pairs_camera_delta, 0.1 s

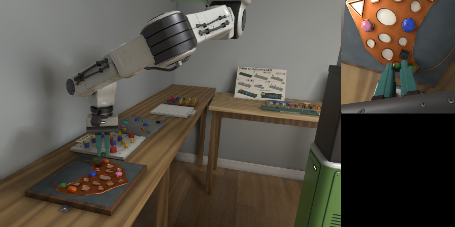R -220 124 857, -4 96 27, -97 3 -24, 14. Base. Camera 431, 5 -96 -27

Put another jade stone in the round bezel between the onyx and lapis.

position x=-6 y=+18 z=-29 rotation rx=-0.5 ry=+4.0 rz=+1.5 grip=-14 | base forward=+0 left=+0 turn_left=+0.0
